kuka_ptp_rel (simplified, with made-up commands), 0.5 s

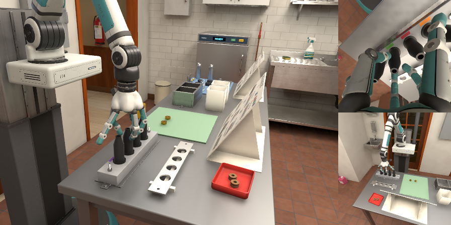R joints 15 27 124 -1 28 -15, 469 -115 973, 0 -1 -100, 100 1 0, 39, tips 0 -27 146, 106 -35 136, 16 22 146, -17 23 147, -111 -36 131. Torso joints 798. Base. Camera 837 -796 1348, -29 89 -36, 94 33 4

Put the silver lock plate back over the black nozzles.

PTP_REL {A1 -0.38, A2 -4.43, A3 -0.72, A4 0.19, A5 5.15, A6 0.16}
GRIP(38.2)
SET_index({index_x 3.9, index_y -0.9, index_z -3.8})
SET_ring({ring_x 0.3, ring_y 0.3, ring_z 0.0})
